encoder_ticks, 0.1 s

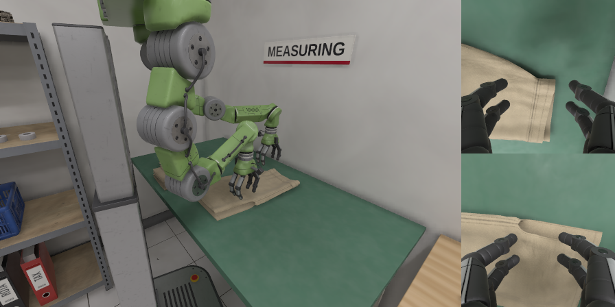R joints -29 -21 26 104 127 139 -41, 337 -56 75, 0 0 -100, -96 -29 0, 60, tips 18 -38 147, 18 38 147, -18 38 147, -18 -38 146. L joints -5 16 47 26 145 108 -18, 597 151 86, 0 0 -100, 98 19 0, 90, tips 18 53 147, 18 -53 147, -18 -53 147, -18 53 147. Torso joints 800. Base. Camera -49 -727 566, 40 83 -39, 90 -43 1
1718,1809,2342,3229,3492,3627,1585,60,18,-38,147,18,38,147,-18,38,147,-18,-38,146,1990,2232,2580,2346,3702,3279,1838,90,18,53,147,18,-53,147,-18,-53,147,-18,53,147,800,0,0,2048

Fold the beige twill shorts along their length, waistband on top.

1718,1809,2342,3228,3492,3627,1585,60,18,-37,147,18,38,147,-18,38,147,-18,-38,146,1971,2246,2567,2340,3705,3274,1836,90,18,53,147,18,-53,146,-18,-53,147,-18,53,147,800,3,-7,2070
